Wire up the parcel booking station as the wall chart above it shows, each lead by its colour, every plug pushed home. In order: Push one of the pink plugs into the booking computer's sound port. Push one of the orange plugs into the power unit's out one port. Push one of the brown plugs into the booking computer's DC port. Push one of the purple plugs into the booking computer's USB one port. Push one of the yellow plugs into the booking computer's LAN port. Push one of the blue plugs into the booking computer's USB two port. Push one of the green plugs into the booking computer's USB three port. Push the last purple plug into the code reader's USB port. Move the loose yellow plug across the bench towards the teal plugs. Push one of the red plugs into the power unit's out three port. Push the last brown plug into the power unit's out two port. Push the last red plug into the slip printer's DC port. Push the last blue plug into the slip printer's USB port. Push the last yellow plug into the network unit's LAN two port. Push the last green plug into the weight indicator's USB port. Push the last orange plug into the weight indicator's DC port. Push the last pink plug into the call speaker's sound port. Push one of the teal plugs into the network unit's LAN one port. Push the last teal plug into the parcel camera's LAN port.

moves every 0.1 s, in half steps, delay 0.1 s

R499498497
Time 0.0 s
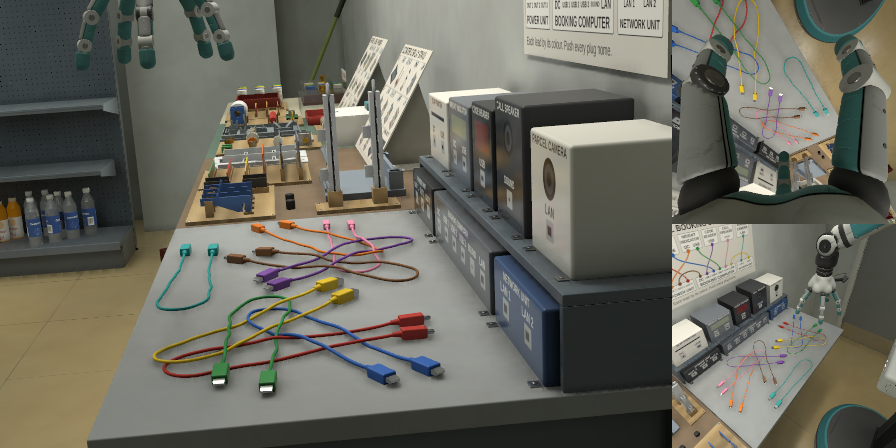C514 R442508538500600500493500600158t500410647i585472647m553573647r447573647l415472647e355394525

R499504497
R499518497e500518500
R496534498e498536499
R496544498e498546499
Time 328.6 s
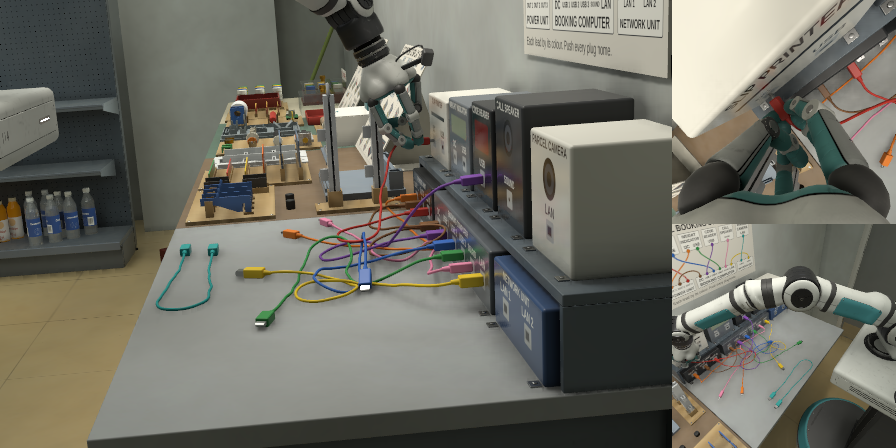C514 R527556654541591500409541500024t500528599i512496648m510513648r491513647l487497648e431462589

Ri492499496m494493497r504493498l512499495
Ri489501494m492493496r505494497l512500494
R503496497501496498500i488503493m490494494r505495496
R510498497500494496500
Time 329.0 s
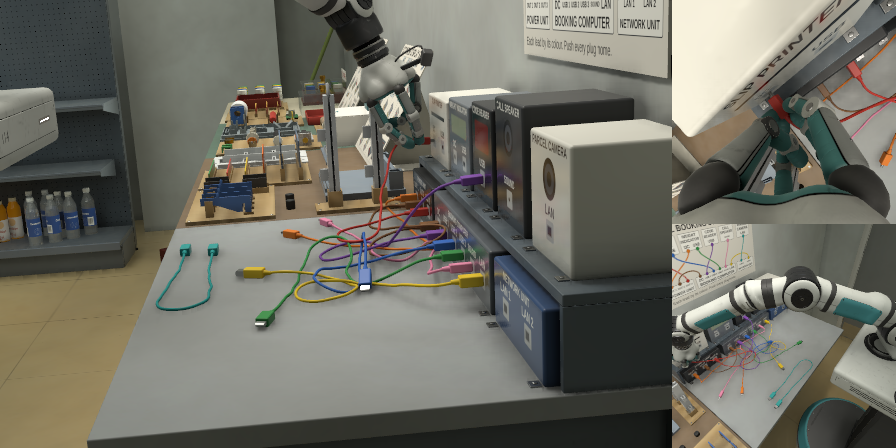C514 R526556654541591500409541499021t500528600i512494648m510511648r491510647l488495648e431461589

R510496497500494496500
hold
hold
Ri496502499m499500499r502501499l505503498
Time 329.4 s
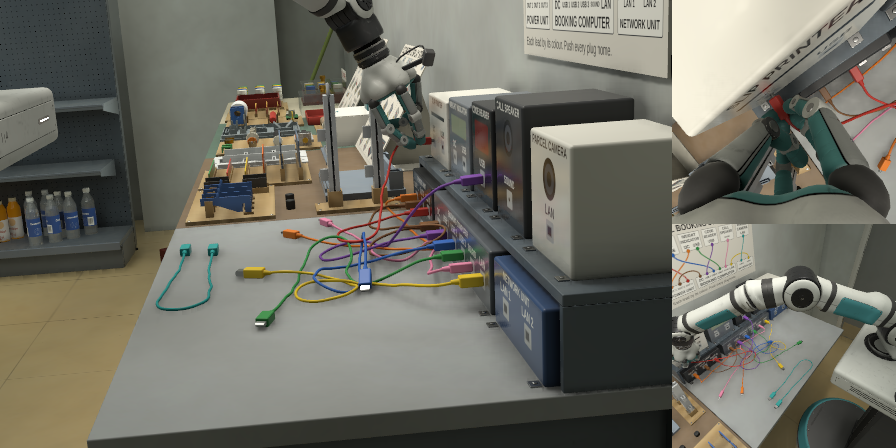C514 R527556654542591501409542496022t500528600i512496647m509512647r491511647l487495648e431461589

Ri495503498m499499498r503501498l507505496
R503496497i493503498m498499498r504500498l510505495
Ri491502497m496496496r505497497l512503494
Ri489500495m493493495r505494496l513501493
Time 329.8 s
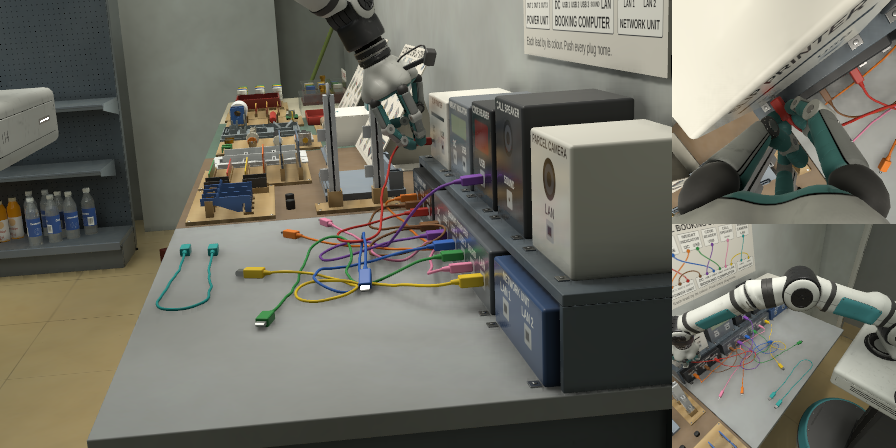C514 R528556654542591501409542497026t500528600i513498649m511515648r491515647l488499648e431462589

Ri488499494m492492495r505491496l513499493
R501496498501500498500
R505494498501494492500
R512492498501490487500i497500498m498498500r501499500l503500499
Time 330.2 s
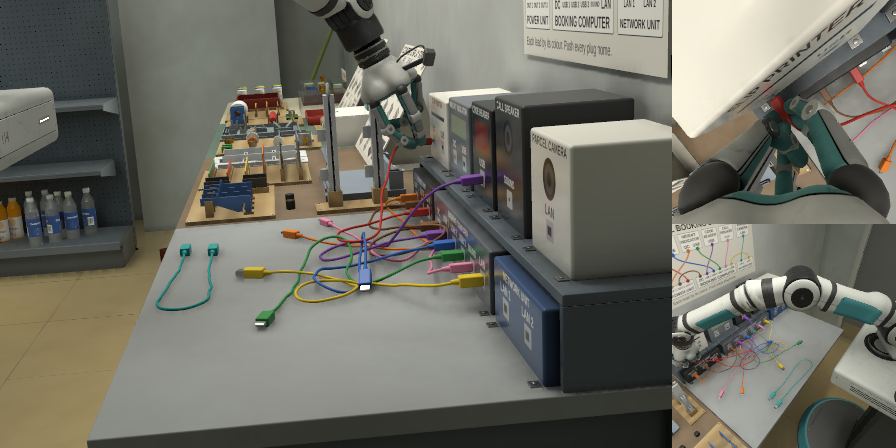C514 R528556654544590502410544495024t500528600i512497648m510513647r491513647l488497648e430460588

R516490498501492481500i496499497m497496499r501497499l505500498
R520490499503496477500i494497497m495493498r502495498l507499497
Ri491496496m495490496r503490496l509497496
R511492500503500493500i488496494m495488494r503487494l510496495
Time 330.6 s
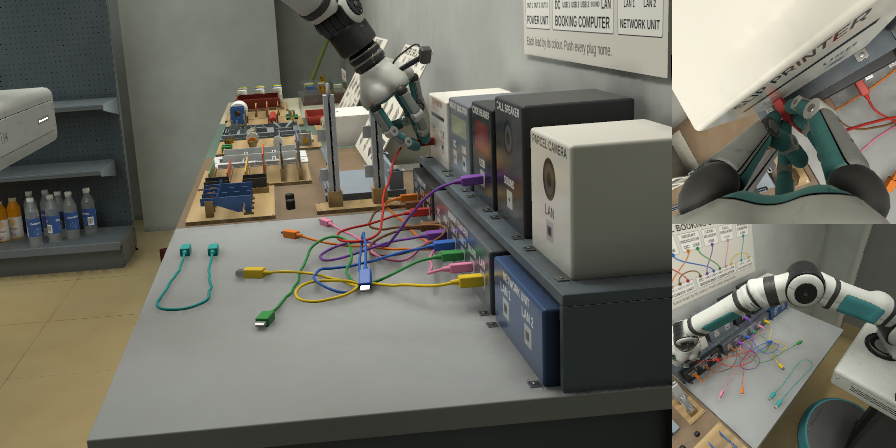C514 R529555654553585504416553492028t500528599i513496648m510517650r490516649l488497648e429457588

Ri486497493r503486494l510496495
hold
Ri506498501m504505501r497505500l494498501
Ri506499500m503505500r501508500l494499500
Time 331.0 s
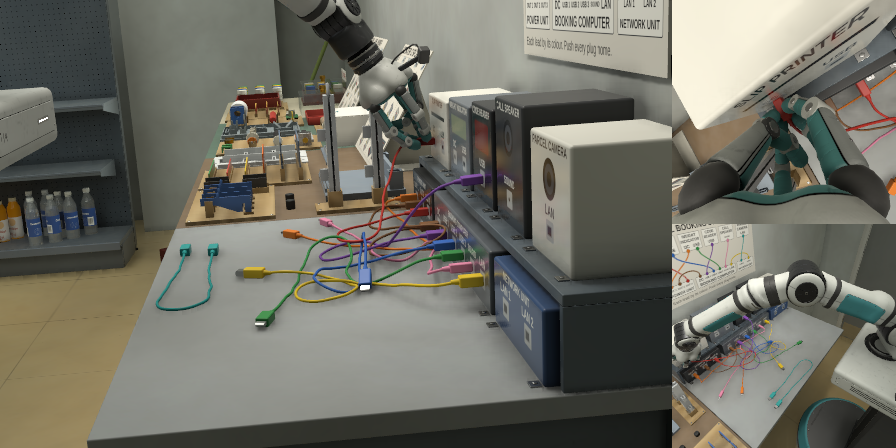C514 R530554654554584505416554493028t500528600i509493646m510519650r487510647l490494647e429457588

Ri507502501m505504500r504510500l493501501
Ri506500500m505503499r504510499l493499500
Ri507497501m504502499r503510499l496499500
Ri505497501m501500500r500510501l497498501
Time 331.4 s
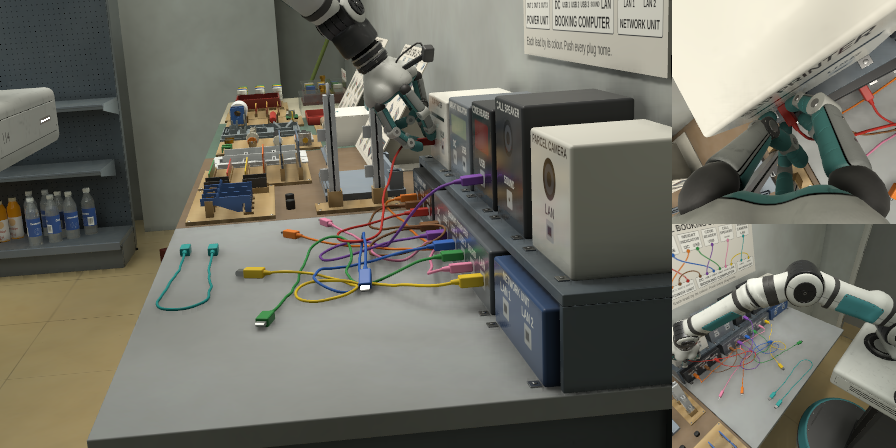C514 R531554654554584505416555493039t500528599i518494647m517524649r489522647l481494647e429457588

Ri504497502m498498501r495508503
Ri503496502m496498501r493501503
Ri502495503m497498500r496495501
Ri501495502m497498499r499493499l501500500
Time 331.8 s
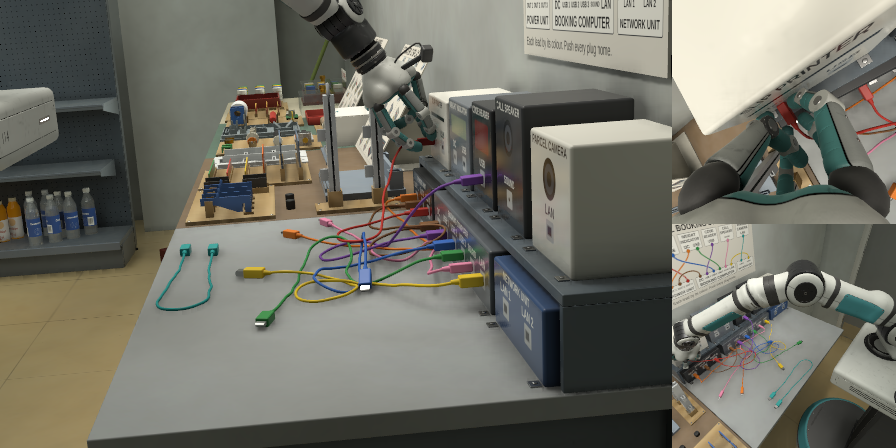C514 R531554654554584505417555493042t500528600i520493648m515522650r484527650l480493648e429457588

Ri501494502m496497499
Ri501494501m495496498
Rt500500501i501494500m494496498
Rm494496497
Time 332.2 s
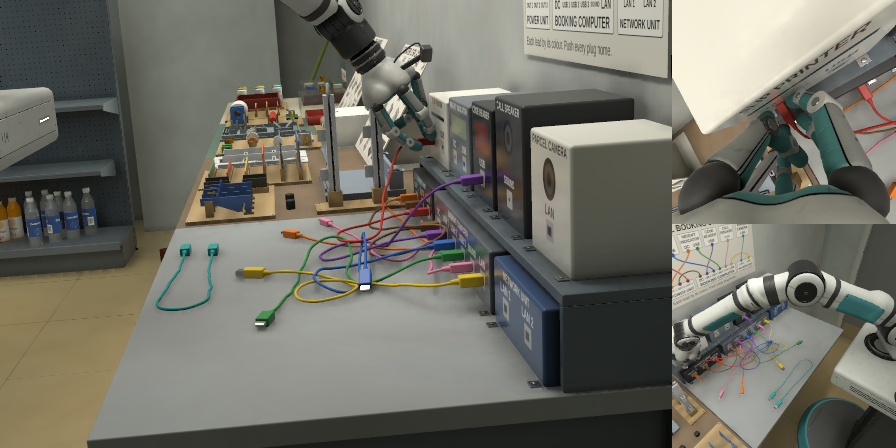C514 R531555654554584505416555493037t500528600i519492648m513521650r484522648l481493648e429457588

Ri502494499
Ri502495500m497497498
Ri503496501m499498499
R500492500m501499500
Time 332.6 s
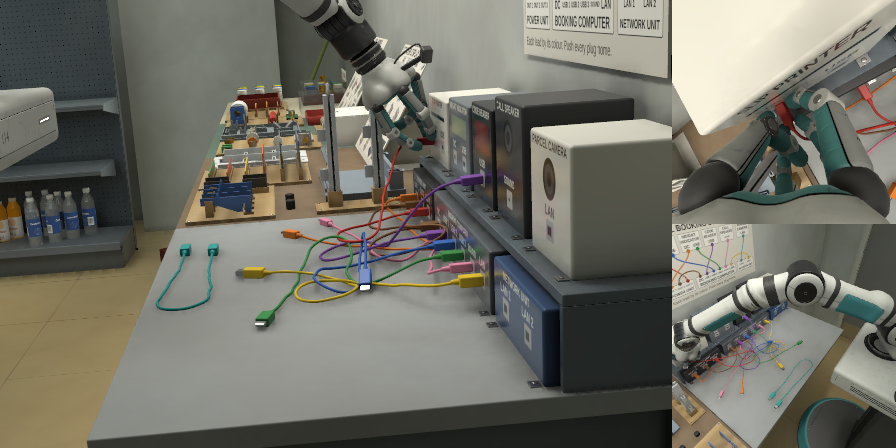C514 R531555654554584505416554493036t500528600i519491647m511520649r484522648l481493648e429457588

R490478498i502498502m503499500
R474458496i500499502m504500501
R460444475503512503500i499501501m503501501
R455440447508528507500i499503500m502502500l499500500
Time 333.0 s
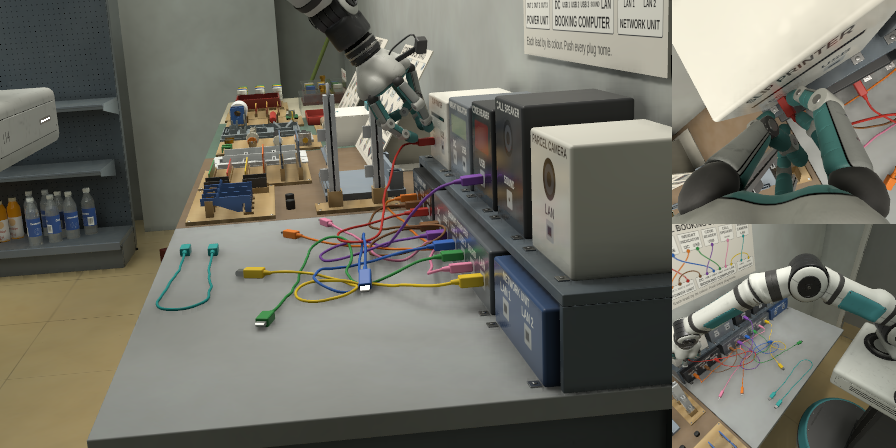C514 R526548652554584504416554496037t500528601i520490649m515520649r484522648l481493648e426450586

R459460414511542511500i500503498m501503499r500500499l498500499
R465488389514552514500i501502499m502504499r499501499
R470506376516558515500i501501499m501503499r499501499
R474508373516560515500m500501498r499501499
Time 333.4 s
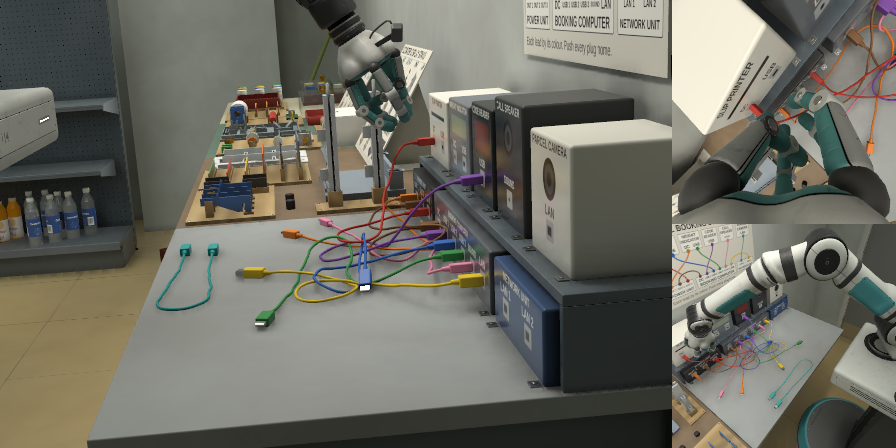C514 R519544631546588495416546531040t500528600i520493647m517523648r484523647l479493647e422436577

R472508372517562518500i501500499
R470508371517560518500
R470508371515560517500m501500500
R472510372515560517500
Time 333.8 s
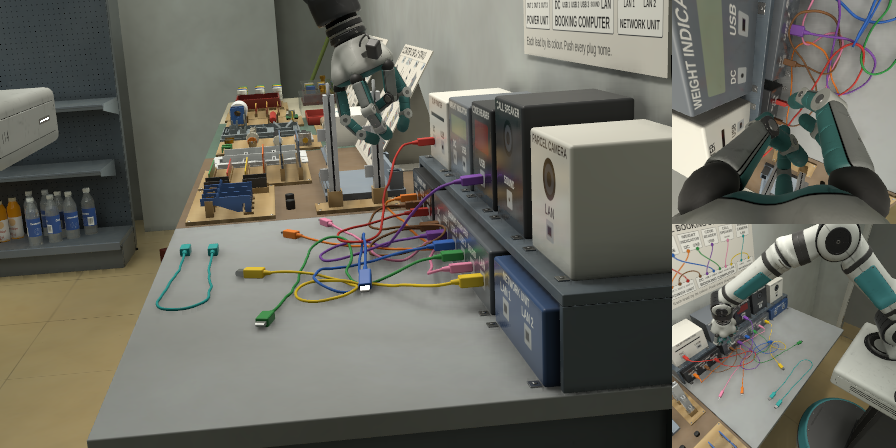C514 R513546604532594489434530569040t500528600i521493647m516523647r483523647l479493647e422429566

R474510373515560517500
R474512373516558515500
R475530382516558515500
R476556395516558515500
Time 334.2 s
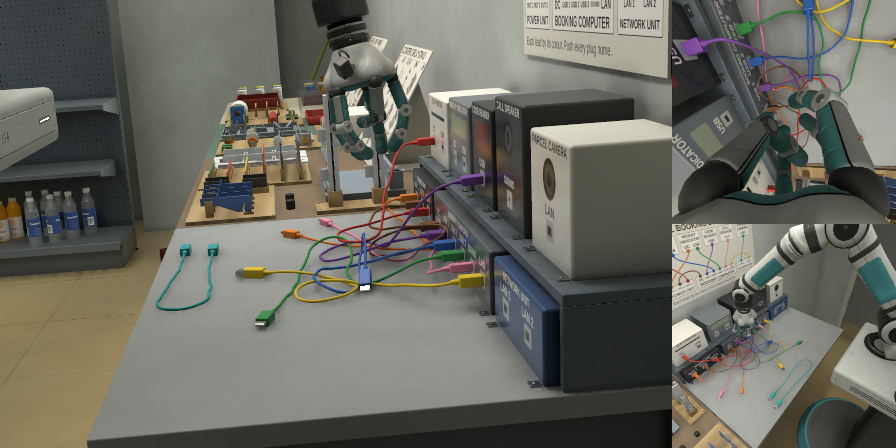C514 R507550578516598490468515594041t500528601i521493647m517523647r483523647l479493647e423425554

R482584417516558515500
R487598436516556515500
R491590453512546513500
R493570465509536510500
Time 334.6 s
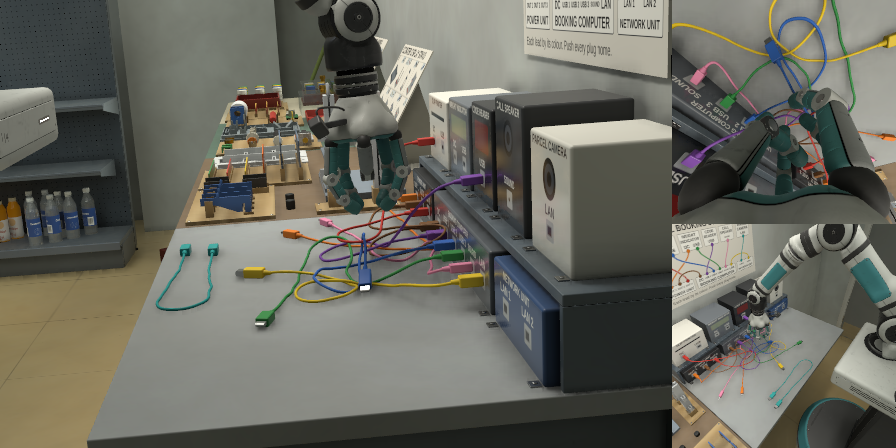C514 R504569564503600497506503600041t500528600i521493647m517523647r483523647l479493647e433433548

R493538480507522505500
R495512491
hold
R498498499
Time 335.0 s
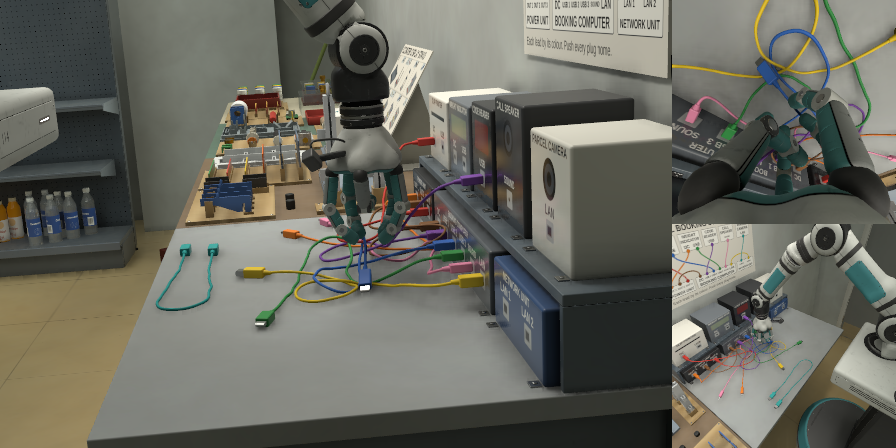C514 R503575562500600500516500599040t500528601i521493647m517523647r483523647l479493647e436436547

hold
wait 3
R499498497
hold
hold
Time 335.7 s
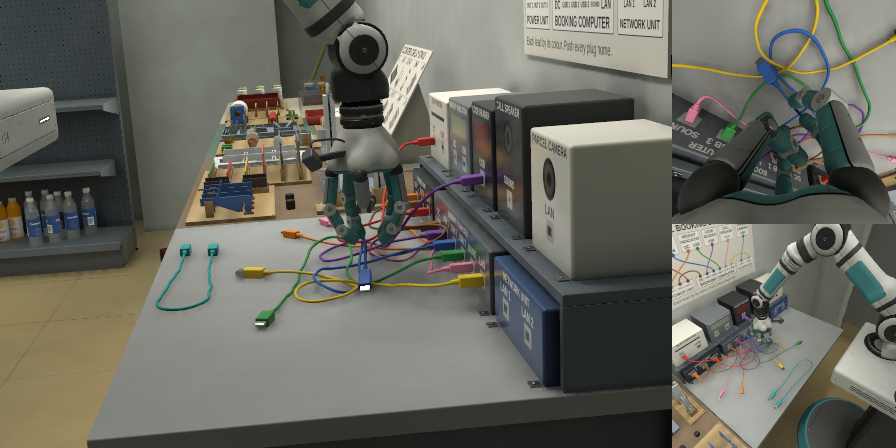C514 R504575562500600500516500599040t500528601i521493647m517523647r483523647l479493647e436436547

hold
Ri502500500m496495500r503495500l498499499
hold
Rm496495500r504495500
Rm497497500r503496500
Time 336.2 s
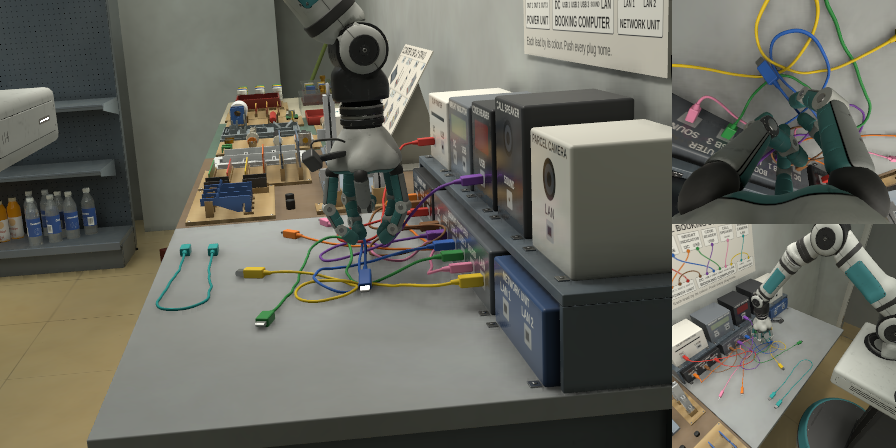C514 R504575562500600500516500599034t500528600i523493647m514519647r486519647l478493646e436436547

Rr502498500
hold
hold
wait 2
R493504484513498494500
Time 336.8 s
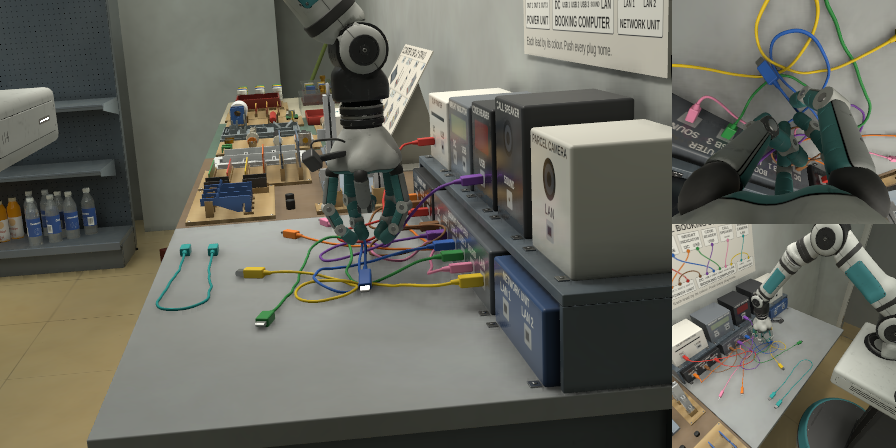C514 R504575562500600500516500599030t500528600i523493647m512517647r488517647l477492646e436436547

R489510469526496489500
R484510459532496485500
R484510459532496485500
R485510462531496487500
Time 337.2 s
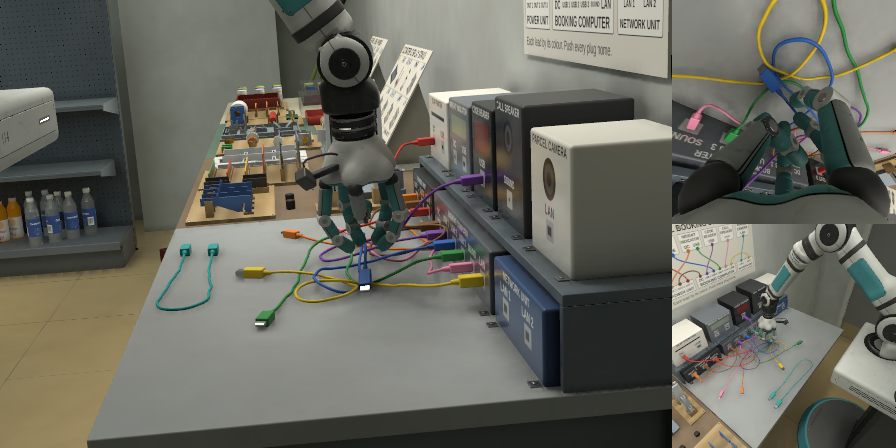C514 R502577556508598517512482598030t500528601i523493647m512517647r488517647l477492646e436434538

R486512464529494488500
R493518480522496489500
R501528498
R503530510
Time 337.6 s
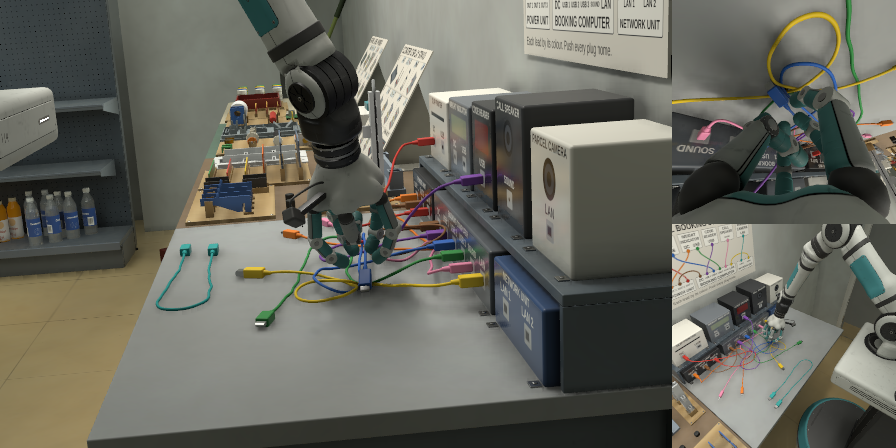C514 R500580551514593535508464593030t500528600i523493647m512517647r488517647l477492646e438436531

R503522510
R500510504
hold
hold
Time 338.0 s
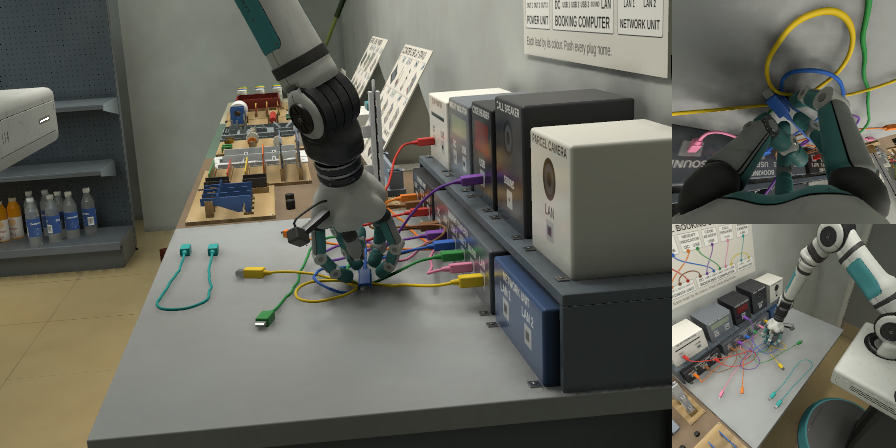C514 R501585553514593535508464593030t500528600i523493647m512517647r488517647l477492646e440439532

hold
hold
hold
hold
hold
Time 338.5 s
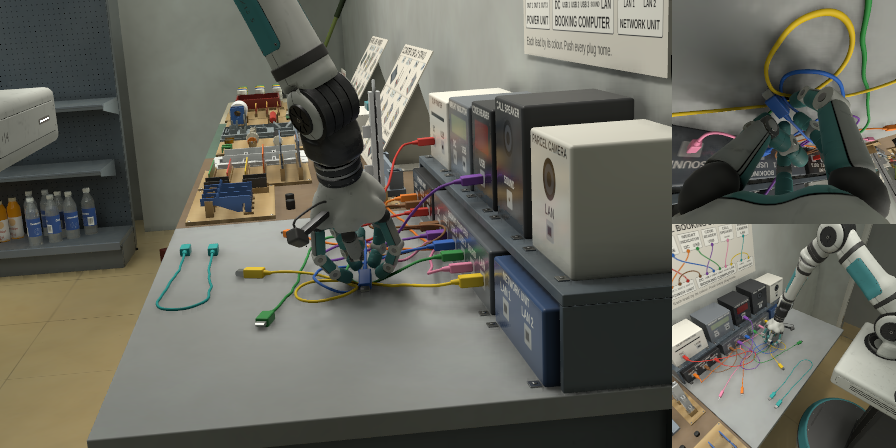C514 R501585553514593535508464593030t500528601i523493647m512517647r488517647l477492646e440439532

R500500500500498504500
R502502501501494509500
hold
hold
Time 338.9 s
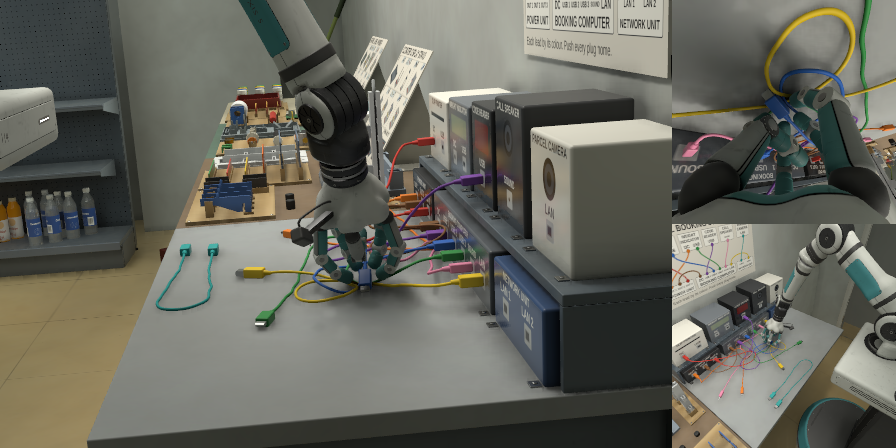C514 R501585553510593535507464593030t500528600i523493647m512517647r488517647l477492646e441440532

R498498499499500502500
hold
R498498499500500500500
hold
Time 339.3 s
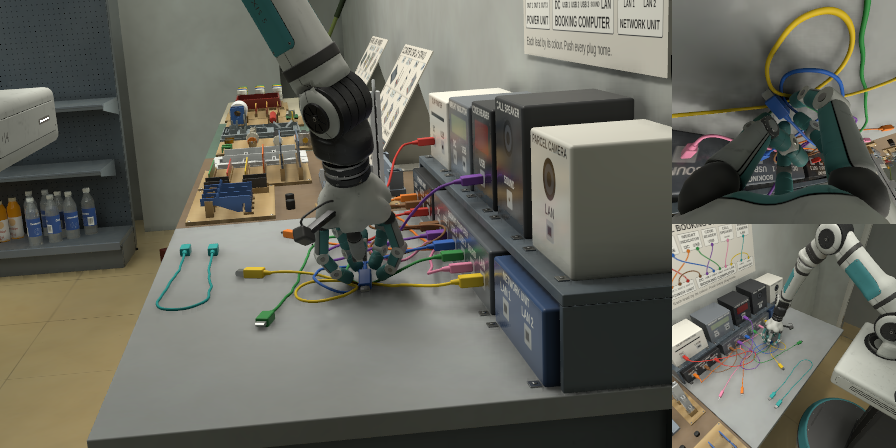C514 R501585553509593535507464593030t500528600i523493647m512517647r488517647l477492646e441440532

R499498497
Ri494502500l506502500
hold
Ri494502500
Ri494502500l506502500
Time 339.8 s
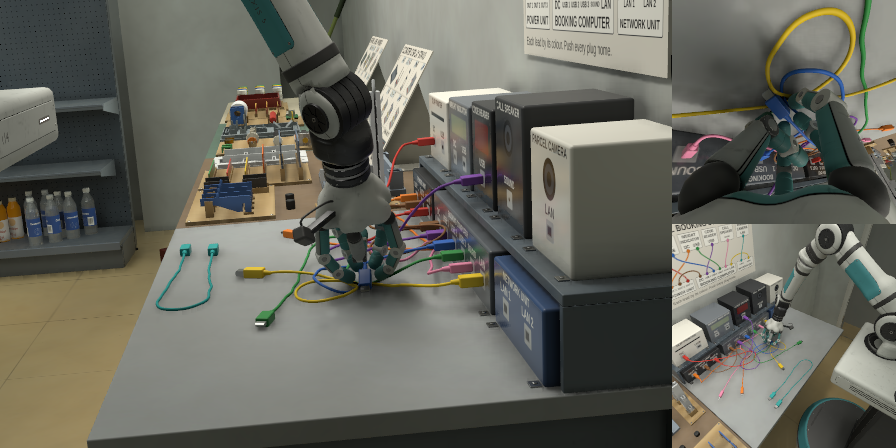C514 R501585553509593535507464593030t500528601i519494647m512517647r488517647l482494646e441440532

Ri494502500l506502500
Ri495501500l506502500
Ri493501499l506502500
Rt500500499i492501498l506502499
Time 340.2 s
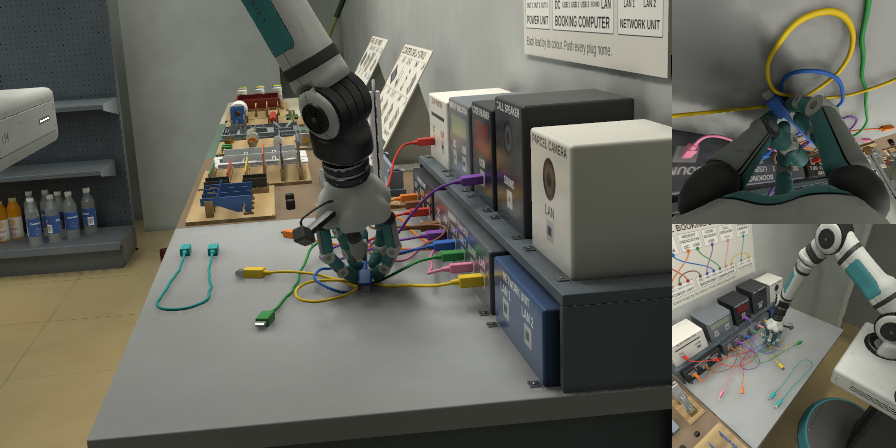C514 R501585553509593535507464593030t500528601i515496648m512517647r488517647l485496648e441440532

Ri490501497l509502497
Ri488502494l512502494
Ri489501494l512501494
Ri491500495l511500495
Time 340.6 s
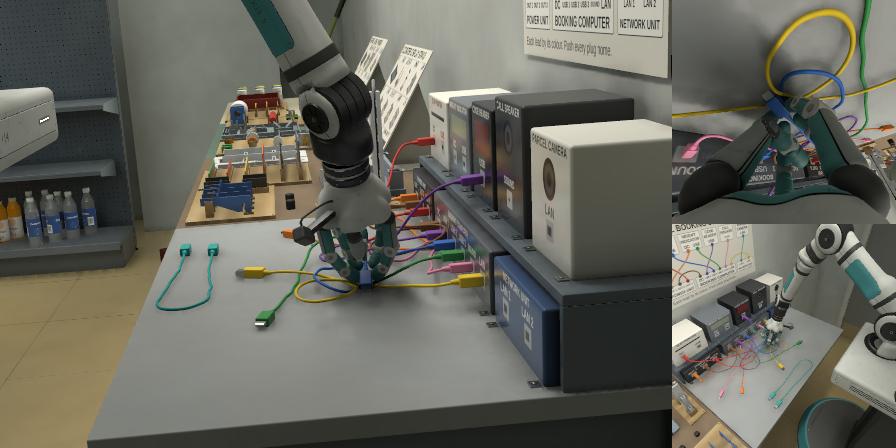C514 R501585553509593535507464593030t500528600i514496649m512517647r488517647l485496649e441440532

hold
R498494499
R499466502
R499436508499494497500
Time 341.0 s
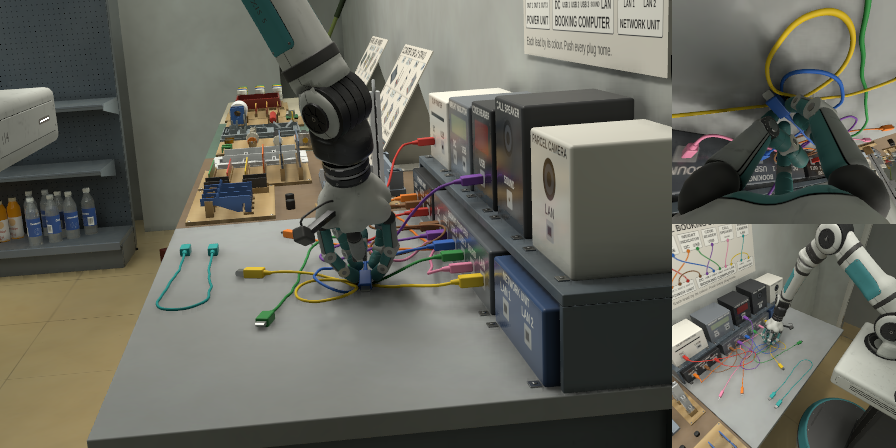C514 R501584553509593535507464593030t500528600i514496649m512517647r488517647l486496649e440438532

R501418518489470491500
R501416529480442485500
R505416536476428479500
R504416538474426479500
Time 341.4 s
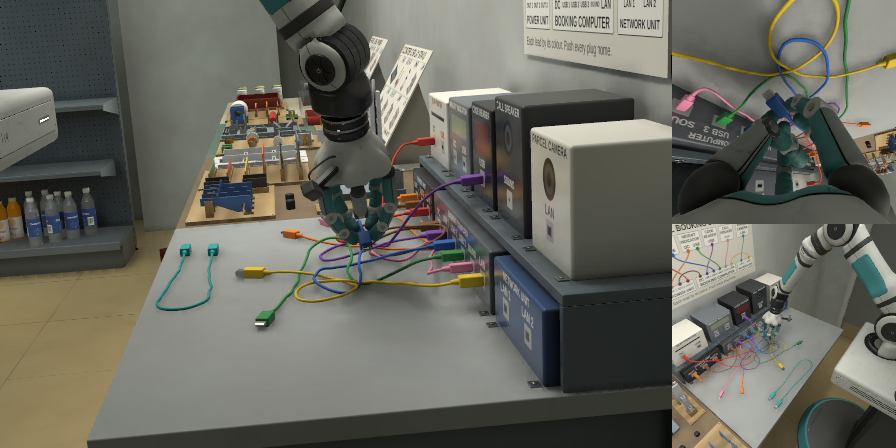C514 R502568558508596528477474594030t500528600i514496649m512517647r488517647l486496649e430428537

R502416538474426479500
R504420538474426479500
R505432547474428479500
R509448564474428479500
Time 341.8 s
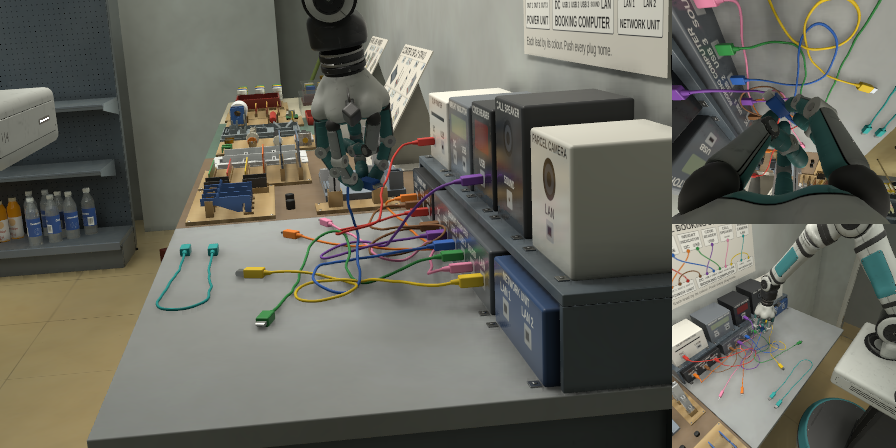C514 R503551566512598515429498570030t500528600i514496649m512517647r488517647l486495649e420420543

R511470589473426481500
R515488612473428481500
R516498625479442483500
R515498627486456486500
